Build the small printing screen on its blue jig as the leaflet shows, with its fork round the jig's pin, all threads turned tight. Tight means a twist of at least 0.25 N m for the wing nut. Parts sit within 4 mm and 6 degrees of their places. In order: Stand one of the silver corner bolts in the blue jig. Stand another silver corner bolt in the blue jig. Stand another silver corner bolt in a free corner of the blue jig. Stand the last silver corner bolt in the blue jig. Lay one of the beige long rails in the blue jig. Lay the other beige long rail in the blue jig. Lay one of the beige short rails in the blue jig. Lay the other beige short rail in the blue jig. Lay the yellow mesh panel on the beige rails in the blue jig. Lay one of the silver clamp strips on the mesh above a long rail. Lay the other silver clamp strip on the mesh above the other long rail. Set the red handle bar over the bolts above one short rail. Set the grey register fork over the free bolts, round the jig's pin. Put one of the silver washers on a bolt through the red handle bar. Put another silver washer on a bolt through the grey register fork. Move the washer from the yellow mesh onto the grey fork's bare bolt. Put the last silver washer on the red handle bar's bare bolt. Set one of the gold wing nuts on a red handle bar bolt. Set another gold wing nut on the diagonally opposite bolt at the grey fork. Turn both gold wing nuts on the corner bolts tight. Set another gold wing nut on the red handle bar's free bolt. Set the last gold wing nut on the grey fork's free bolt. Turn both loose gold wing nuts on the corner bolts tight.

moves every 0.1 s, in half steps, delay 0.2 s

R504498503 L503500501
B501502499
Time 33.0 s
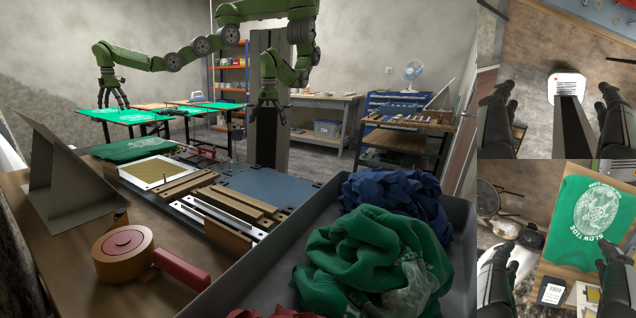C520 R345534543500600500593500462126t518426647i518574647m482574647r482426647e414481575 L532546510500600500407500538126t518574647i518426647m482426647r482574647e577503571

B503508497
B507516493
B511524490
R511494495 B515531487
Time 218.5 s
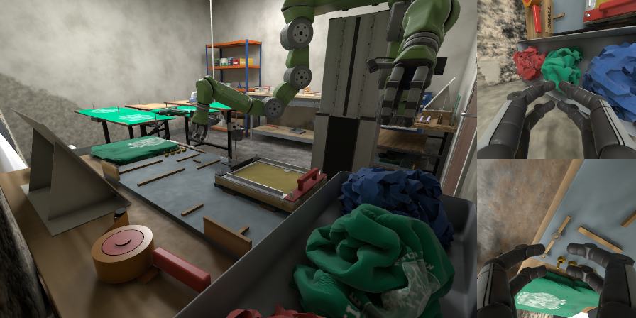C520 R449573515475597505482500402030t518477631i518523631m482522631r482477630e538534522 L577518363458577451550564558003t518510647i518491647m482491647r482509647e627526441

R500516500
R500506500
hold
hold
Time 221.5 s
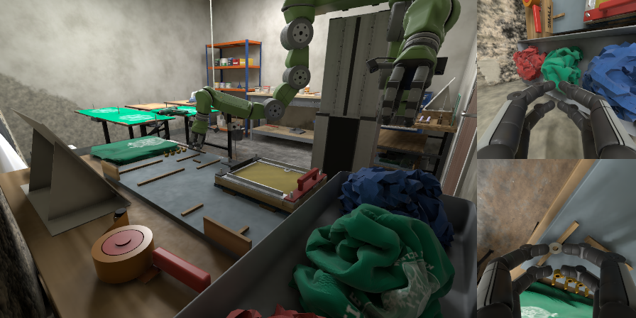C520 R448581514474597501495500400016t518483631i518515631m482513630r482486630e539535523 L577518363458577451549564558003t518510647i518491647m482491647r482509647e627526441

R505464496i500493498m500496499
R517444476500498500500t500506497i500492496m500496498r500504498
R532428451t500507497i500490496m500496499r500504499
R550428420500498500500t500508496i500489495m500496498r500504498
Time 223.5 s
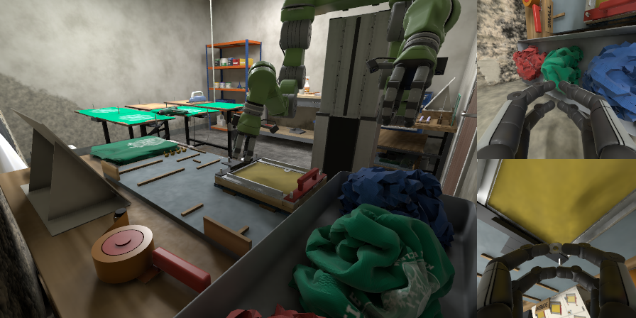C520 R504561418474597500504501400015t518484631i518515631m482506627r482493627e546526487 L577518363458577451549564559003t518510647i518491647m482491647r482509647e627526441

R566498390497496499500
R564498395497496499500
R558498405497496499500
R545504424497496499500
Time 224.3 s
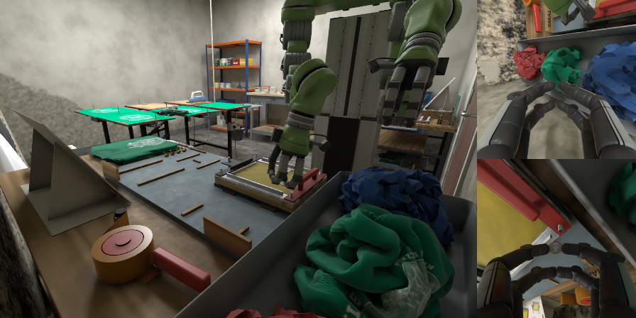C520 R526564381474597499508501400015t518484631i518515631m482506627r482493627e552509459 L578518362458577451549564559003t518510647i518491647m482491647r482509647e627526441

R498508501
R499502503
R499500503
hold
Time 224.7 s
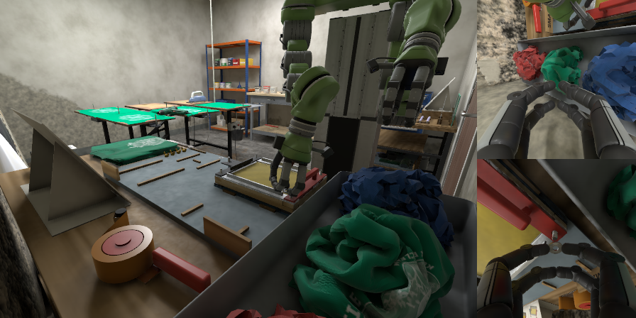C520 R526567381474597498508500400015t518484631i518515631m482506627r482493627e553509459 L578518363458577451549564559003t518510647i518491647m482491647r482509647e627526441

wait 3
R498498505
hold
hold
R500498504
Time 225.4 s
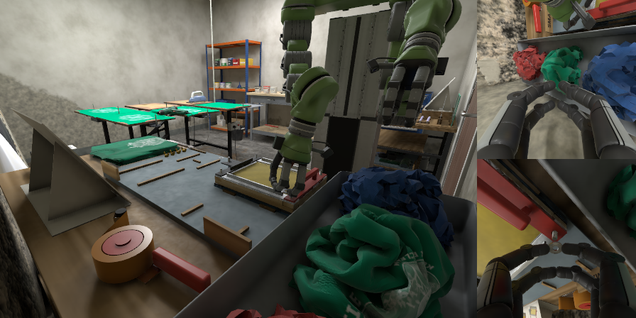C520 R526567381474597498508500400015t518484631i518515631m482506627r482493627e552509459 L578518362458577451549564559003t518510647i518491647m482491647r482509647e627526441

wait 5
R506498504e502514499 Le496508491
R513500505
R516502506
R515498504
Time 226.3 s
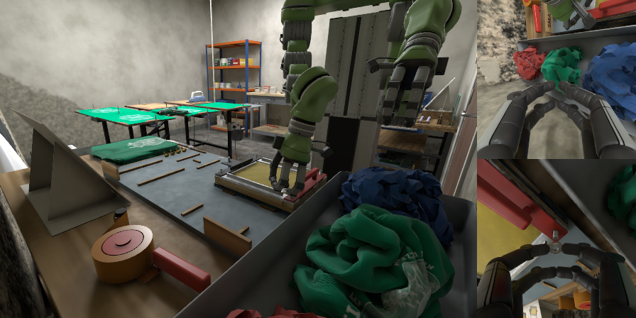C520 R527567381474597498508500400015t518484631i518515631m482506627r482493627e553512459 L578518363458577451549564559003t518510647i518491647m482491647r482509647e626527440

R511502504
R504502503
R499504503
R499504503
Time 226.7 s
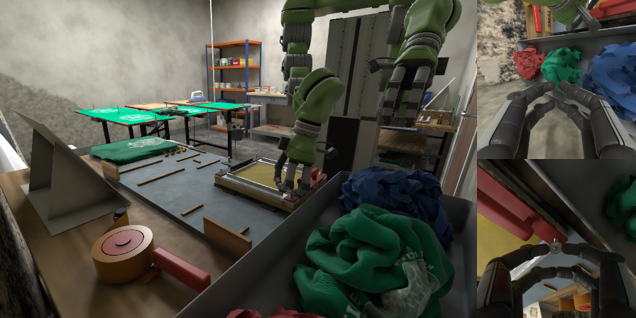C520 R530568381474597498508500400015t518484631i518515631m482506627r482493627e554512459 L578518362458577451549564559003t518510647i518491647m482491647r482509647e626527440

R499504503
R500504504
R500502504
hold
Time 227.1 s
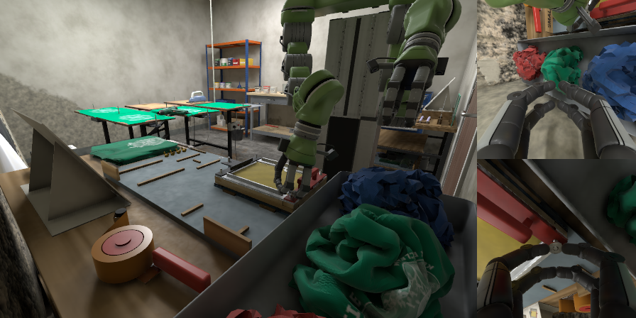C520 R529569381474597498508500400015t518484631i518515631m482506627r482493627e554512460 L578518362458577451549564559003t518510647i518491647m482491647r482509647e626527440

hold
R499502503
R499506503
R501508502
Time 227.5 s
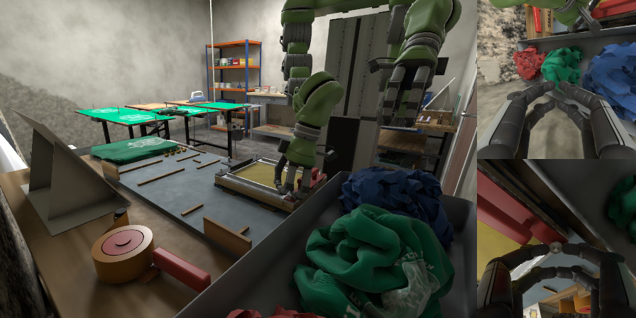C520 R529569381474597498508500400015t518484631i518515631m482506627r482493627e554512460 L578518362458577451549564559003t518510647i518491647m482491647r482509647e626527440

R502508504t500505498i500491496m500499500r500501500
R500504504t500502499i500497499
Rt500499500i500501500m500501500r500499500
Rt500498500i500502500m500501500r500499500
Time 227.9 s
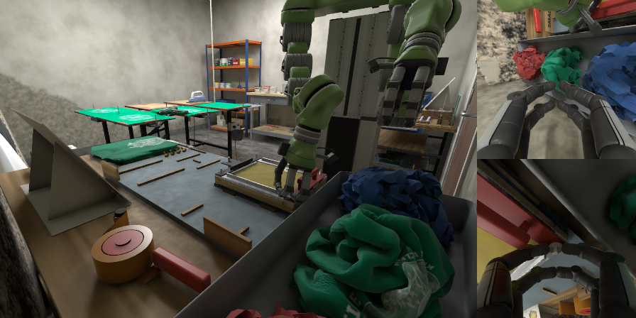C520 R530571381474597498508500400015t518484631i518515632m482506628r482493627e554513460 L578518362458577451549564559003t518510647i518491647m482491647r482509647e626527440

Rt500497500i500503500m500502500r500498500
Rt500497500i500503500m500503500r500497500
Rt500494500i500506500m500508501r500492501
Rt500492501i500509500m500512502r500489502
